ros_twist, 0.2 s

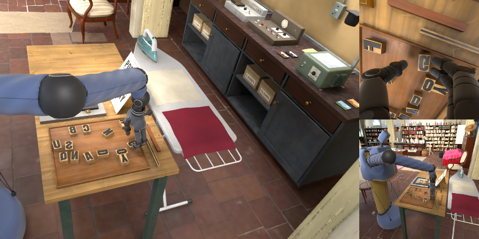R 846 -236 913, -3 10 -99, 28 -95 -10, 56, tips 0 -40 176, 15 39 178, -15 39 178. Base. Camera 507 -1172 1917, 40 65 -64, 91 -38 18

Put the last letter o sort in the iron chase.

twist: {linear: {x: -0.008, y: -0.009, z: 0.033}, angular: {x: 0.01, y: 0.00, z: -0.26}}
gripper: {position: 0.057}
thumb: {thumb_x: 0.000, thumb_y: 0.000, thumb_z: 0.000}
index: {index_x: 0.000, index_y: 0.000, index_z: 0.000}
middle: {middle_x: 0.000, middle_y: 0.000, middle_z: 0.000}
cmd_vel: {linear: {x: 0.000, y: 0.000}, angular: {z: 0.00}}
